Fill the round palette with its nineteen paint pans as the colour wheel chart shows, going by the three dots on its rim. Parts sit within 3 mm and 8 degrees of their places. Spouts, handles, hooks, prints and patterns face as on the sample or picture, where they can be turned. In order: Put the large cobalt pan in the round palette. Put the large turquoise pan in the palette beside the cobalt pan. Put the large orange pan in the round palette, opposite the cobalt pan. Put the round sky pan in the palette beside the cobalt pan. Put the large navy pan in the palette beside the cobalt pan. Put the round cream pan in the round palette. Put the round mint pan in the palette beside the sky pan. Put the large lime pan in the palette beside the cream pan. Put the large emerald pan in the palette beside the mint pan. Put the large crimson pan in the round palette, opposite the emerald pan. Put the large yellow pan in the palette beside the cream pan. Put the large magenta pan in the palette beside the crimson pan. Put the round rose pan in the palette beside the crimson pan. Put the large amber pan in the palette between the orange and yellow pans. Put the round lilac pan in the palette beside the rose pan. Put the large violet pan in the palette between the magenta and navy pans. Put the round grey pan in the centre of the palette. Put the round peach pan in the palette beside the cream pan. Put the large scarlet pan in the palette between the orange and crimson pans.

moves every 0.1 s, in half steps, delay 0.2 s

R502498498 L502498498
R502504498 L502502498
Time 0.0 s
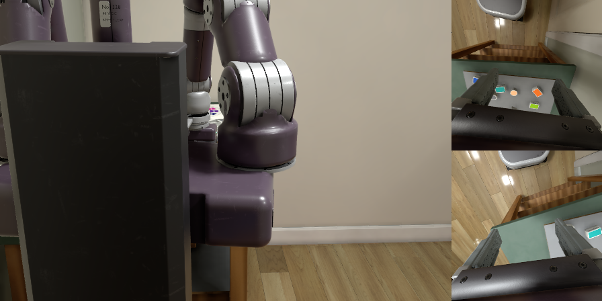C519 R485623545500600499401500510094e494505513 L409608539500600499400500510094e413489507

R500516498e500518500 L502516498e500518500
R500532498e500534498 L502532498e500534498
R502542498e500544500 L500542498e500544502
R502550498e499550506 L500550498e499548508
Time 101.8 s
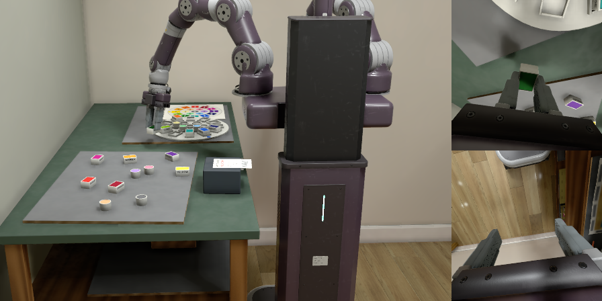C519 R577646762501600499400501496094e591528731 L439646729488597480587500450028e480535713

L554502563501496497500
L539514546
L525524530502498499500
L513524513
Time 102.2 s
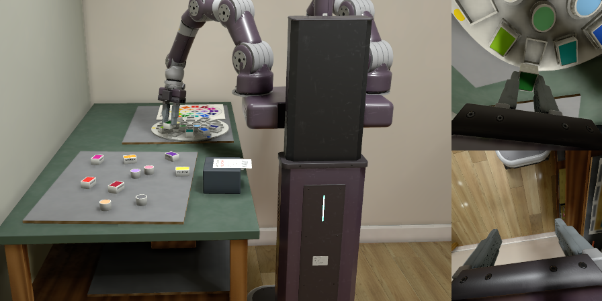C519 R577646762501600499400501496094e591527731 L450646743489597479588500453028e485537720

L508516505
L504508500
hold
hold
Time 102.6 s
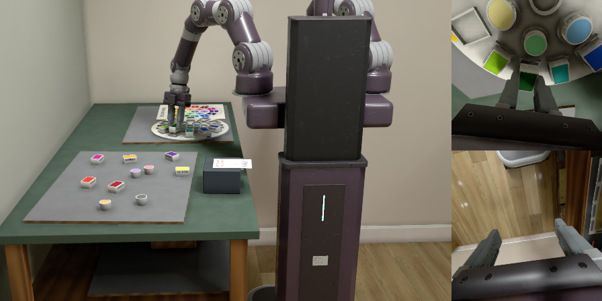C519 R577646762501600499400501496094e591527731 L453651747490597480589500454028e486541723

hold
hold
hold
L501496497
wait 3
L502500499
L502504499501502502500
L503506498
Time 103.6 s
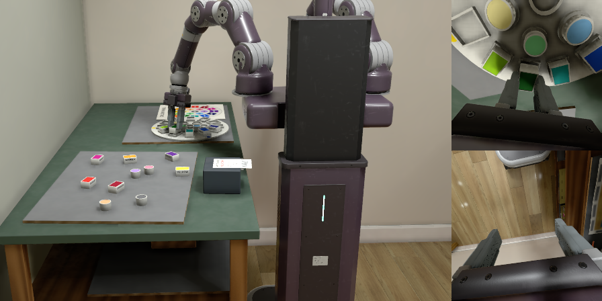C519 R577646762501600499400501496094e591527731 L453652747490597480589500454028e486541723

L502508496
L501510497
L502510499
L502506499500500500500
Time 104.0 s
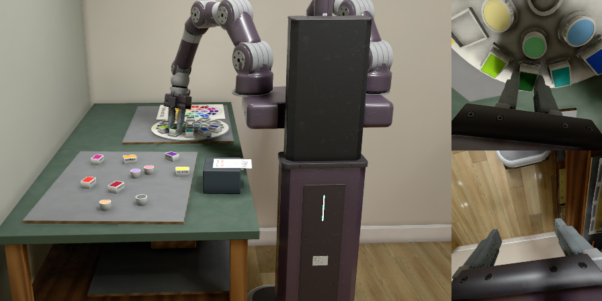C519 R577646762501600499400501496094e591527731 L453654747489597480588500453028e486542724

hold
hold
L502498499
hold
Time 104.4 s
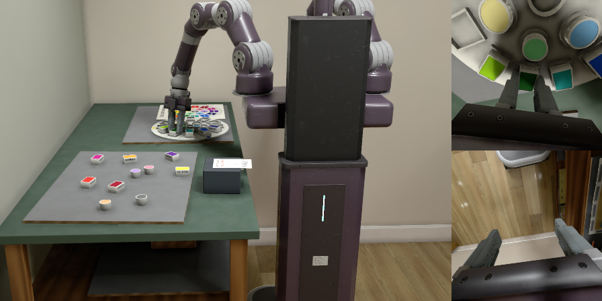C519 R577646762501600499400500496094e591527731 L453655747489597480588500453028e485543724

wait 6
L502498499500500500510
L502498499500500500508
hold
hold
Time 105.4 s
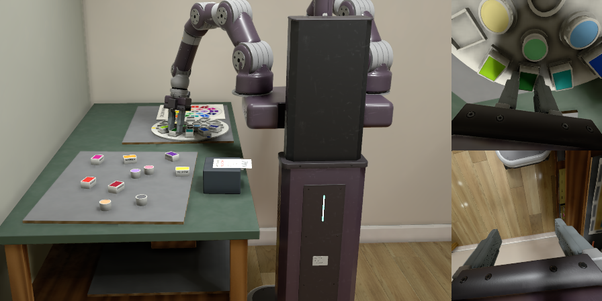C519 R577646762501600499400501496094e591527731 L453655747489597480588500453038e485544724

L502492496
L502478496
L499464491
L495462468502500499500
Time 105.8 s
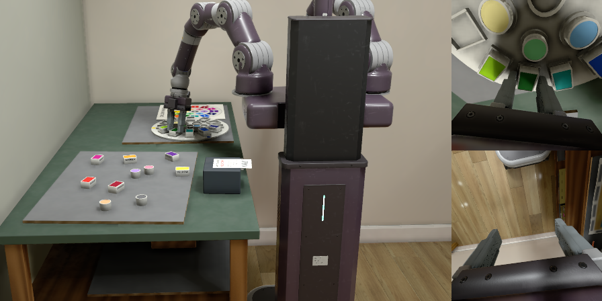C519 R577646762501600499400501496094e591527731 L453655747489597480588500453036e485543724

L487470440502498499506
L482482415503498498500
L478492401503500498500
L477496395505500497500
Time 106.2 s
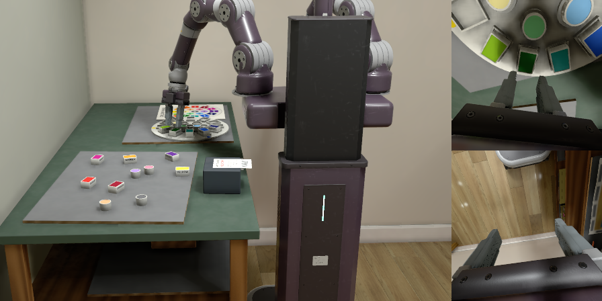C519 R577646762501600499400500496094e591527731 L452648740490598481588500453042e485536718

L478498397507498496500
L477500399509498495500
L477498399509498495500
L477498395507498496500
